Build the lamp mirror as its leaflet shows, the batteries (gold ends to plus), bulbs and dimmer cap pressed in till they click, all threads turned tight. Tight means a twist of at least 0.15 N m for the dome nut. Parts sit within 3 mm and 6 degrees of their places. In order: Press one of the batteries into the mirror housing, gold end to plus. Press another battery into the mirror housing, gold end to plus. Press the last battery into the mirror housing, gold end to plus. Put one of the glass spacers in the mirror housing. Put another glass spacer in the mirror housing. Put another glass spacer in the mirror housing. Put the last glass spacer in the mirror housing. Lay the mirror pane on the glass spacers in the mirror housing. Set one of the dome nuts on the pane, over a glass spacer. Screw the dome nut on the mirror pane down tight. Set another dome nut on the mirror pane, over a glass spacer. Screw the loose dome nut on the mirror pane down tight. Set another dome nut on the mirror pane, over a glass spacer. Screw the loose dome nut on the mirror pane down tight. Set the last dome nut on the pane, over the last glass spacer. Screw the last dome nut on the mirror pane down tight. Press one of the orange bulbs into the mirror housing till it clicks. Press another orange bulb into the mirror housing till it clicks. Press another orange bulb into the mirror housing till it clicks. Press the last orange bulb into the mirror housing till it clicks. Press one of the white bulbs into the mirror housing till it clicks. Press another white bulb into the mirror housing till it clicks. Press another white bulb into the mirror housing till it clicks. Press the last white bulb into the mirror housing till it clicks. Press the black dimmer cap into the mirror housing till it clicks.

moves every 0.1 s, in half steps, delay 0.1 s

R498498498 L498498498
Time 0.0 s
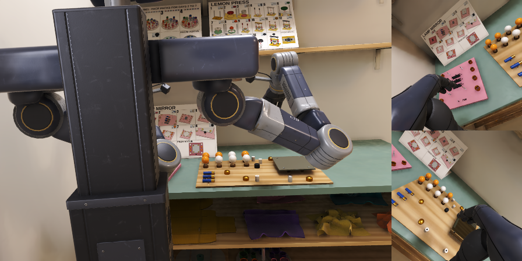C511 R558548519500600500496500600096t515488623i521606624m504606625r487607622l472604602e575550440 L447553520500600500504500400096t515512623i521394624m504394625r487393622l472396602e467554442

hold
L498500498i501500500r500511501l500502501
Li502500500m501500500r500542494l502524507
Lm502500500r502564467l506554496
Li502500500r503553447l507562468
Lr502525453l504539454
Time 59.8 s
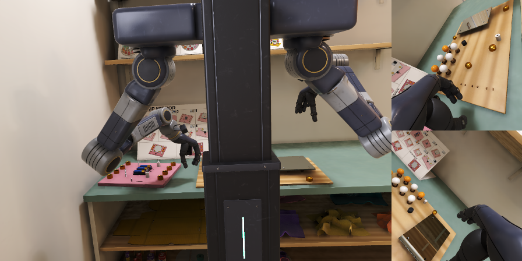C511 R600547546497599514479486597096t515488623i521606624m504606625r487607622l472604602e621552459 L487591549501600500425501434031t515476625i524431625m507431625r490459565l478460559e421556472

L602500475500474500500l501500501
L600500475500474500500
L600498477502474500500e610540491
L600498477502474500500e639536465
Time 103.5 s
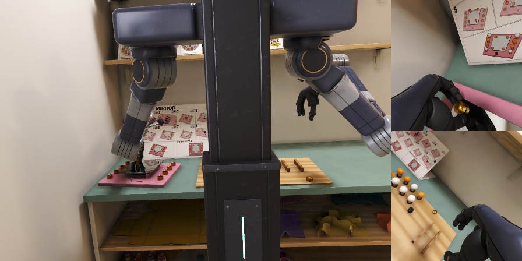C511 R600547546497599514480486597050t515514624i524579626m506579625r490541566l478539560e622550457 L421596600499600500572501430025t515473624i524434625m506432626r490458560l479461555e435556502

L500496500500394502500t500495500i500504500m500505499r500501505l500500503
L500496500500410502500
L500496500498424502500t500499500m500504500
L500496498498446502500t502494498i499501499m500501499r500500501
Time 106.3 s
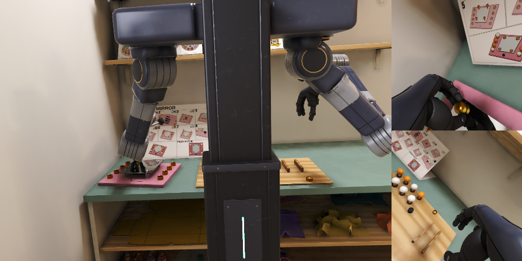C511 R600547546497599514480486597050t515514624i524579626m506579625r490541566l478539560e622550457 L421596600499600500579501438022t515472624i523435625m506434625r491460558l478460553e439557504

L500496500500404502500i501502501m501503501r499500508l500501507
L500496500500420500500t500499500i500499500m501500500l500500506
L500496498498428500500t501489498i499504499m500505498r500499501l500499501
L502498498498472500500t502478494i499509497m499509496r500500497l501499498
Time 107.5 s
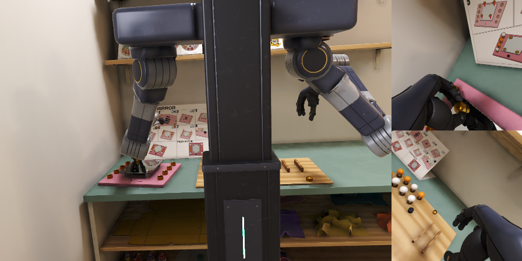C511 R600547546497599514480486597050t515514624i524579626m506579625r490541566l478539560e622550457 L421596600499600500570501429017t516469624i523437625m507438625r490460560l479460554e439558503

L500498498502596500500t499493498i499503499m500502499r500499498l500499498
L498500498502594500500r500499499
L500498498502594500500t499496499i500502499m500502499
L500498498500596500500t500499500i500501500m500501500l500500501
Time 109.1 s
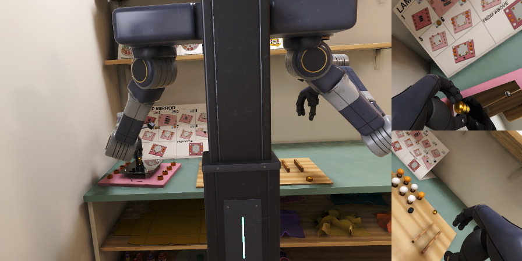C511 R600547546497599514480486597050t515514624i524579626m506579625r490541566l478539560e622550457 L421596599499600501520501402026t515474624i524433625m506433625r491460564l478459557e433558497

L500498500500402502500
L502502498498398500500r500500501
L498498500500394502500
L498498500500392502500
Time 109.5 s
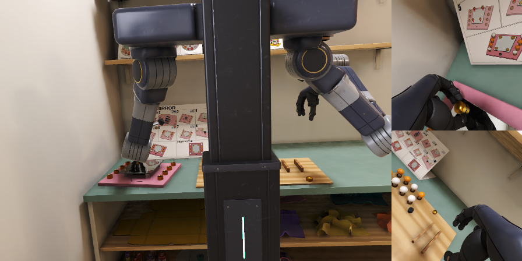C511 R600547546497599514480486597050t515514624i524579626m506579625r490541566l478539560e622550457 L421596600499600500582501442026t515474624i524433625m506432625r491460565l479461559e444556508

L500496500498400502500t500495500i500504500m500505500
L502498500498414500500
L500498498500424500500t500499500i500504500
L500498496500456500500t501492498i500501499m500501499l500500499
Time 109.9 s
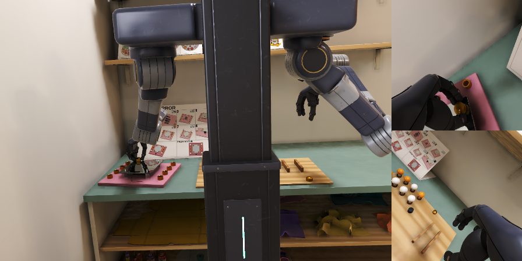C511 R600548546497599514480486597050t515514624i524579626m506579625r490541566l478539560e622550457 L421596600499600499600501510021t514472625i524437625m506436625r491460565l479461560e451543526

L500498498498514500500t503484495i499504498m499504497r500500497l500500498
L500498498498556500500t503481494i499506498m499506497l501500497
L498498496500576500500t502479492i498509497m499509496
L498498496502592500500t501476491i498511497m500511496r499500497l501499497e463560415
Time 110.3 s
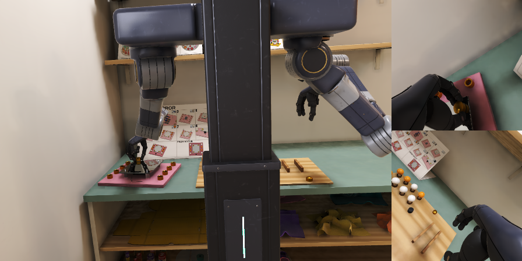C511 R600548546497599514480486597050t515514624i524579626m506579625r490541566l478539560e622550457 L421597600499600498600501502017t516469624i523437624m506436624r491460563l479461558e450547522

L498498496502604500500
L498498498500608500500t500476490i499512496m500511495r500500497l500500498
L498498498500606502500t500477492i499511497m500510496r500499497l500500498
L498496498502600502500t499479493i499510497l500500498e463508454
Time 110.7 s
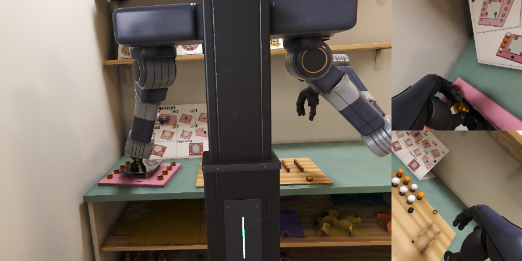C511 R600547546497599514480486597050t515514624i524579626m506579625r490541566l478539560e622550457 L422597600498600499568501427015t516468623i524438625m505437624r490460560l479461555e441559501

L498496498502596500500t499481494i498509497m500508497r500499497l500499498
L498498498502594498500t499484495i498507498m500507498l500499498
L498498498502594500500t499488496i499505498m500505498
L498498498502594500500t500495498i500502499m500502499r500500501l501500500
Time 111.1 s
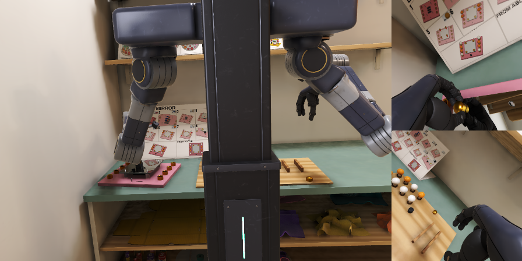C511 R600547546497599514480486597050t515514624i524579626m506579625r490541566l478539560e622550457 L421597600498600501503501400016t515468624i523438625m505437625r490459557l478460552e432557498

L498498500502592500500t501500500i501500500m500500499l500501501
L498496500502540498500t500502500i500498500m500499500
L500496500500464498500t499502500i500497500m500497500
L500496498500418500500t499501500
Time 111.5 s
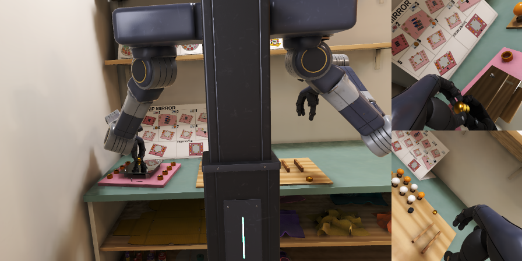C511 R600547546497599514480486597050t515514624i524579626m506579625r490541566l478539560e622550457 L421596600499600502459502409019t516470624i524437625m505436624r490459558l478460553e428551502

L502496498502408500500t500501500m500499500
L502496500502408500500
L500498502500408502500t500502500r500500501l501500501e556520514
L500500500498404502500r500500502l501500502
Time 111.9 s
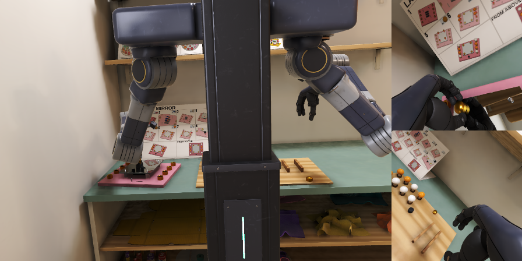C511 R600547546497599514480486597050t515514624i524579626m506579625r490541566l478539560e622550457 L421596600499600502522502403023t515472624i524434625m505434624r490459558l478461553e436559497

L500500498498400500500t500501500
L498498500500396502500i500499500m501499500r500500502l500500502
L500498500500394502500i500499501m501499501r500500502
L500498500498394502500t500495500i500503501m501503501r500501506l500500505
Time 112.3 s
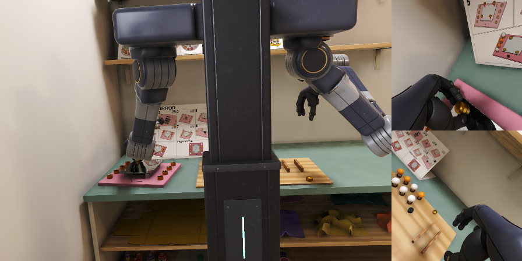C511 R600547546497599514480486597050t515514624i524579626m506579625r490541566l478539560e622550457 L421596600498600500588501452025t515473624i524434625m506434624r490459561l479461555e447556511

L500498500498408500500
L502496498498422500500t500497500i499501500m500501500
L500496496498438500500t502489497i499503498m500503498r499500499l500500499
L500498498500488500500t503487496i499504498m500504497r500500497l501500497
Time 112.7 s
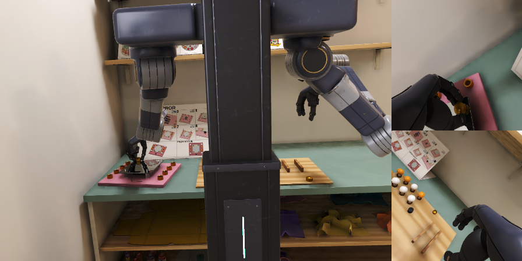C511 R600548546497599514480486597050t515514624i524579626m506579625r490541566l478539560e622550457 L421596600499600499599501511021t513472625i524436626m506436625r491460566l479461559e452545524

L500500498500542500500t503486496
L498498496500568500500t503481494i499508498m499508497r500500497l501499497
L498498496500586500500t502475490i498511496m499510495r500500497
L498500498500602500500m499510496l500500498
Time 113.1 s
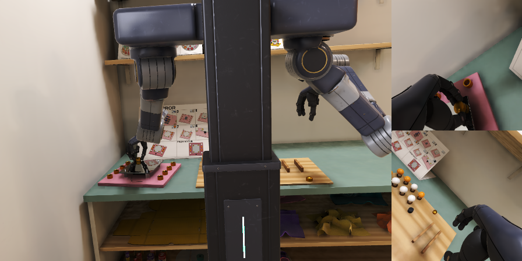C511 R600547546497599514480486597050t515514624i524579626m506579625r490541566l478539560e622550457 L422596600499600499600501494018t515469624i524437625m506437624r490460563l479460556e450550519

L498498498500608502500t501474490i498513496m500512496r500500497l500500498
L498498498500608502500t501475491m500511496l500500498
L496498498500604500500t501476491i499512497r500499497l500499498e461512450
L498498498502598500500t500478492i499510497m500510496l500499498
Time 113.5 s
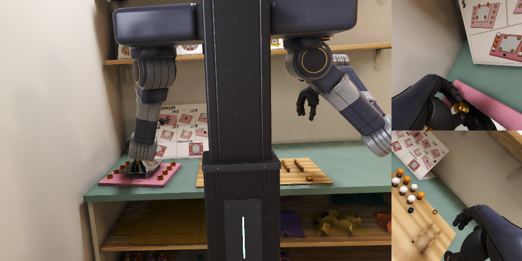C511 R600547546497599514480486597050t515514624i524579626m506579625r490541566l478539560e622550457 L422596600498600500567501425016t515468624i523438625m506437624r490460559l479460554e445560502

L498498498502596500500t500482494i499508498m500508497
L498498498502596500500t499485495i499506498m500506498r499499498
L498498498502598500500t500492498i499503499m500503499r500500499
L498498500500600500500t501500500i500501500m500501500r500500501l500500501
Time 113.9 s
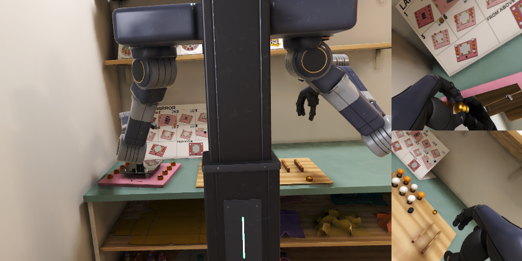C511 R600547546497599514480486597050t515514624i524579626m506579625r490541566l478539560e622550457 L421596600498600501500501400017t515469624i524438625m506437625r490459557l479459552e436558498

L498498500502580500500t501501500i500499500m500499500
L500498500502540498500t500502500i500498500m500497500r500500501
L500496498502510498500t499502500i500497500
L500496498
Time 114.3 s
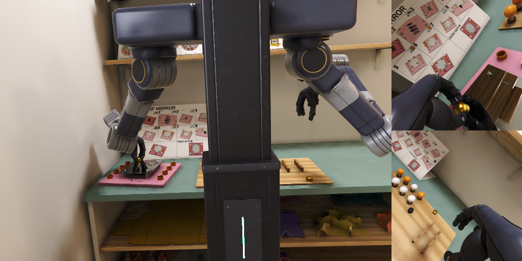C511 R600547546497599514480486597050t515514624i524579626m506579625r490541566l478539560e622550457 L421596600499600502449501414021t516472624i524436625m506436625r490459558l478459553e429551505

Li500499500
L500500498500478500500r500500502l500501501
L500500498498438500500t500501500i500499500r500500503l501502503
L502498498500410500500r500500504
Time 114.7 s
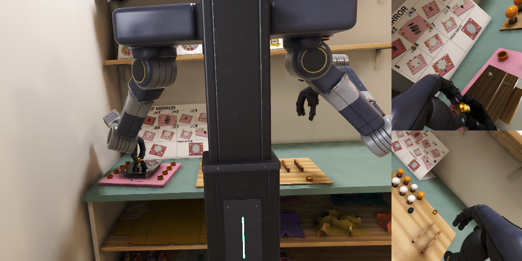C511 R600547546497599514480486597050t515514624i524579626m506579625r490541566l478539560e622550457 L421596600500600502454502411024t515473624i524434625m506434625r490459558l478459553e430552504

L502496498500404500500m500499500l501501503
L502496500500402500500r500500502
L500498502502400502500r500500502l500500502e570520515
L500500500500396502500l500500502e588512537
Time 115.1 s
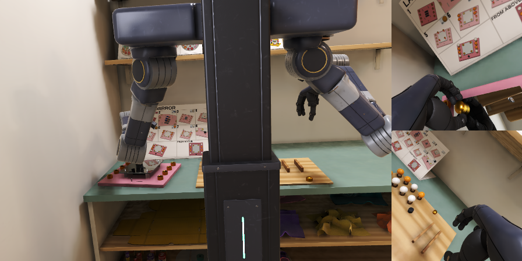C511 R600547546497599514480486597050t515514624i524579626m506579625r490541566l478539560e622550457 L421596600499600501523501403026t515473624i524433625m506433625r491459562l479461556e439560498

L502502498498392500500r499500502
L502500498498390502500r499500502l500500502
L500496500498390502500
L500496500500398502500t500496500i500505500m500504500
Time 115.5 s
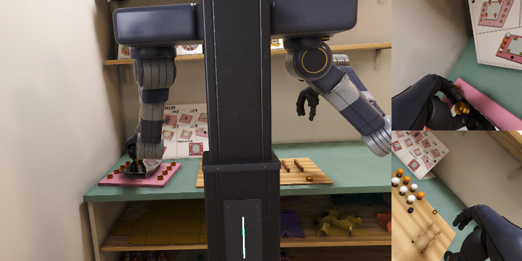C511 R600547546497599514480486597050t515514624i524579626m506579625r490541566l478539560e622550457 L421596600499600500591501458026t515474624i524433625m506433625r490459565l479461559e454556513

L500498500498412502500r500500501
L500498498498424500500t500496500m500504500
L500498498500452500500t501493498i499501499m500501499r501500500
L500498498500508500500t502485496i499505498m500504498r500500497l500500498
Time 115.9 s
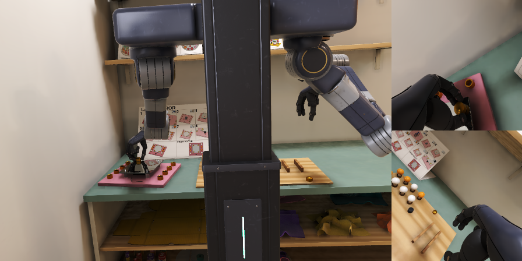C511 R600547546497599514480486597050t515514624i524579626m506579625r490541566l478539560e622550457 L421596600499600499599501515020t514472624i524437625m506436625r490459566l479461560e457544526

L500498496500552500500t503479493i498508497m500508497l501500497
L498498496500574500500t503478492i499511496m499509496r500500497
L498498498500590500500r500500497l501499497
L498498498500604500500t501478492i498513496m499509496
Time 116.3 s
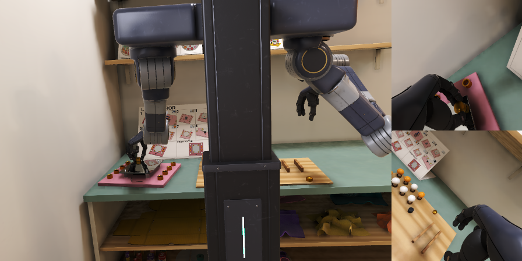C511 R600547546497599514480486597050t515514624i524579626m506579625r490541566l478539560e622550457 L421597600499600499599501488017t516469624i523437625m506438624r490460563l479461557e456552518

L498498498502608502500i498512497m500509497r500500497l500500498
L498496498502606502500t500480493r500500497l500500498
L498496498502602500500m501508497l500500498e455510458
L498498498502600500500t499486495i498509497m501506497r500499497l500499498e441496474
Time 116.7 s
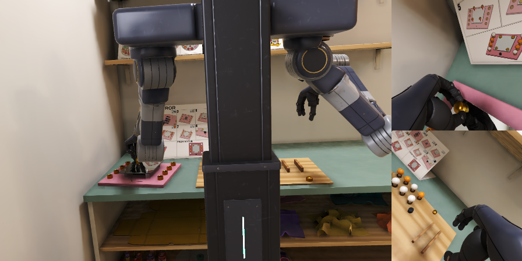C511 R600547546497599514480486597050t515514624i524579626m506579625r490541566l478539560e622550457 L422597600498600500554501416016t516468624i524438625m505438625r490460559l479460554e448562501

L498498498502598500500t498494498i499503499m501502499l500499498
L498498498500598500500t498495499i499502499m500501499
L498498498500598498500t499498500i500501500m500501500r500501500l500501500
L498496500502590498500t501500500i500501500m499500500r500501501l500501501
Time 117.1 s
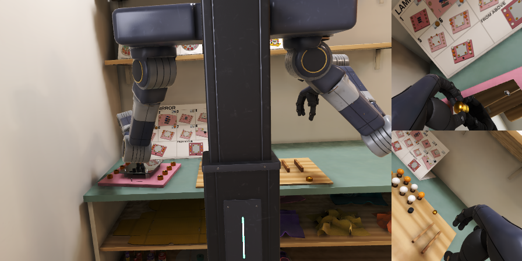C511 R600547546497599514480486597050t515514624i524579626m506579625r490541566l478539560e622550457 L421597600498600501483501401018t516469624i524437625m506437625r490459557l478459552e437557503

L498496500502524498500t501501500i500499500m500499500
L500498498502448500500t500502500i500497500m500497500r500500501
L502496496500410500500
L502496498500404498500
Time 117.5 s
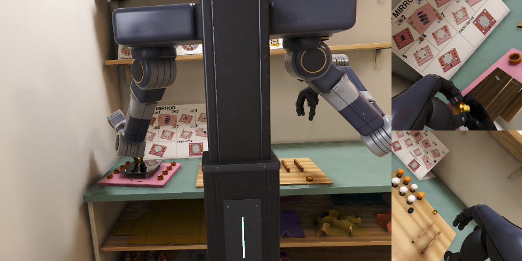C511 R600547546497599514480486597050t515514624i524579626m506579625r490541566l478539560e622550457 L421596600499600502475501403021t516472624i524436625m506436625r490460558l478460553e437557502

L500498502502400500500i500499500r500500501l501500501e564520501
L500500502500394502500i500499500e583510524
L502500500500392500500r500500502l500500502e575496540
L502500498500394500500
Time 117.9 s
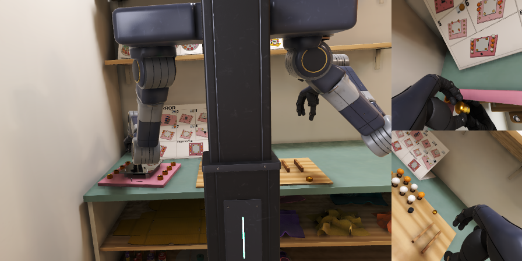C511 R600547546497599514480486597050t515514624i524579626m506579625r490541566l478539560e622550457 L421596600498600501549502413024t516473624i524434625m506434625r490460559l479460553e451562502

L500500500498394500500l500500501
L498498500498392500500t499498500i499503500m501502500r500500506l501501505
L500498500498402502500t499497500i499502500m500501500
L502498500498418502500t500488497i499506498m500504498r500500503l500500502
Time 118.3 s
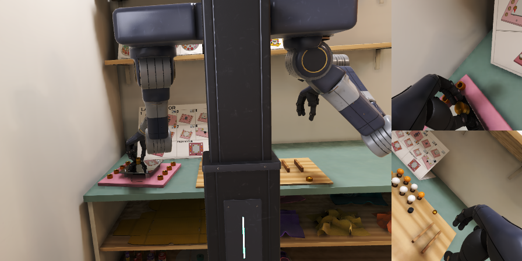C511 R600547546497599514480486597050t515514624i524579626m506579625r490541566l478539560e622550457 L421596600499600500599501484024t515473624i524434626m506435625r491460563l479461557e460551519

L500498498498428500500t502478493i499509497m500508497r500499498l500499498
L500498498498472500500t503471489i498513496m500512495r500500497l501500497
L498496496500530500500t504473489r500500497l501499497
L498496496500562500500i498512496m499512495r499500497
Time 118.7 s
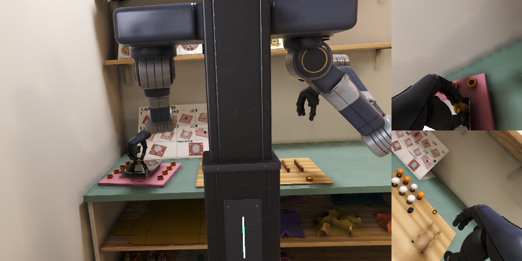C511 R600548546497599514480486597050t515514624i524579626m506579625r490541566l478539560e622550457 L421597600498600498598502521017t514469624i524438624m506436624r491459563l479461557e460542528

L498498496500582500500t504474490l500500498
L498498498500598500500t502476491i499511496m499510496r500500497l500500498
L498498498500606500500t501478492i499510497m500509497r500499497l500500498
L498498498500608500500t500481493i499508497m500507497l500499498
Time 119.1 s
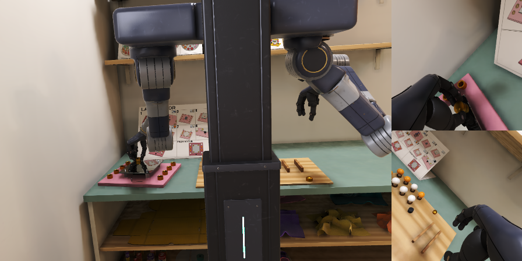C511 R600547546497599514480486597050t515514624i524579626m506579625r490541566l478539560e622550457 L421597600498600499589501454016t516468624i524438625m506438624r490460560l479460554e458559508

L498498498500606500500t500484495i499507498m500506498r500499498l500499498e463522452
L498498498502602502500t499486495i499506498m500505498r500499498
L498496498502600500500t499487496i499506498l500499499e444496484
L500498498502600500500l500499499
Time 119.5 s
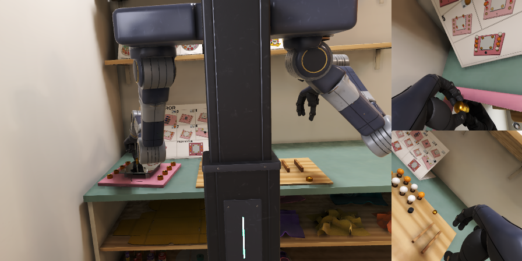C511 R600547546497599514480486597050t515514624i524579626m506579625r490541566l478539560e622550457 L421597600498600501531501405017t516469624i524438625m506437624r490458557l478459552e449562501

L498498500502600500500t500492498i499503499m500503499
L498498500502600498500t500499500i500501500m500501500l500501500
L500496500502586498500t500501500i500499500m500499500r500500501
L500496498502548500500t500502500i500498500m500497500
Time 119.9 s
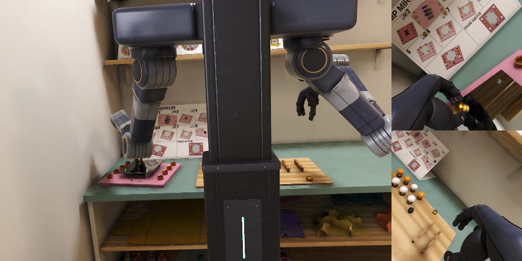C511 R600547546497599514480486597050t515514624i524579626m506579625r490541566l478539560e622550457 L421597600499600501468501405018t516470624i524437625m506437624r490458556l478458551e440556505

Li500497500
Li500498500
Lm500501500
Lm500501500
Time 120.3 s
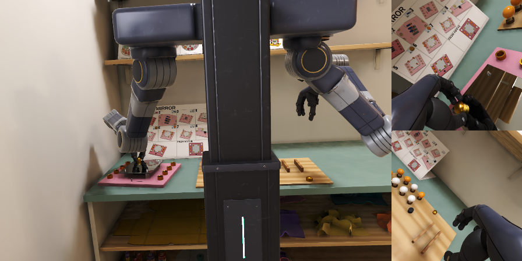C511 R600547546497599514480486597050t515514624i524579626m506579625r490541566l478539560e622550457 L421596600499600502449501414023t516472624i524434625m506434624r490458557l478460551e437553508

L500498500500498500500
L500500500500468500500
L502500498500428500500
L502498498500406500500
